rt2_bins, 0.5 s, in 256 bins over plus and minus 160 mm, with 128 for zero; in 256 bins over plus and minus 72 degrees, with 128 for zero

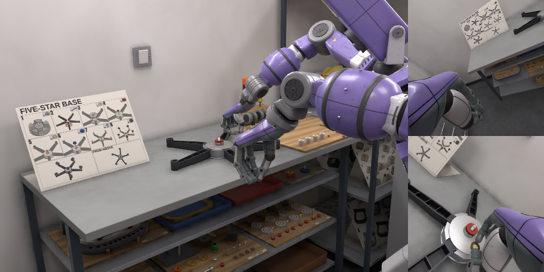R 599 -392 84, -1 1 -100, 91 -41 -1, 6, tips 18 32 107, 18 61 108, 7 44 65, -10 41 58. L 380 338 222, 0 0 -100, -97 24 0, 0, tips 14 -41 123, 22 -50 125, 4 -50 125, -13 -51 122. Base. Camera 229 1211 582, 28 -92 -29, -96 -28 -4

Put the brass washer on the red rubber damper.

0 168 119 121 128 128 136 255 128 128 128 128 128 128 128 128 128 128 128 128 128 128 128 128 128 128 255 128 128 128 128 128 128 128 128 128 128 128 128 128 128 128
